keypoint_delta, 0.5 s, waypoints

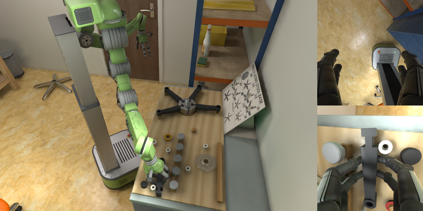R -13 952 467, 25 96 -11, -96 26 8, 25, tips 18 -20 145, 18 21 146, -18 20 146, -18 -19 145. L -142 827 1489, 0 100 0, 48 0 -88, 126, tips 18 74 147, 18 -74 147, -18 -74 147, -18 74 147. Base. Camera 991, -1 70 72, 100 2 0

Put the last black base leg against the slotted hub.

R514440524477504488507496496t500529485i500457474m500460476r500541476 L500500500i500500500m500500500 B500500500
